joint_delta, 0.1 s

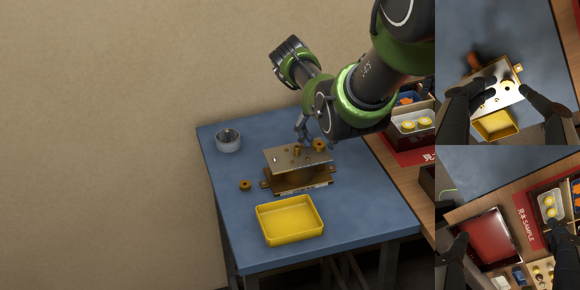R joints -27 50 30 19 -116 30, 587 72 195, 0 0 -100, 100 0 0, 126, tips 0 -75 146, 12 74 147, -12 74 147. L joints 17 30 51 32 -101 58, 596 326 100, 1 3 -100, -26 -96 -3, 37, tips 0 28 146, 12 -26 147, -12 -26 147. Torso joints 833. Base. Camera -458 370 965, 76 15 -63, 10 -99 -11

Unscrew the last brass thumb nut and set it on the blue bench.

L471584344340427172501t500500500i500500500m500500500 B500500500
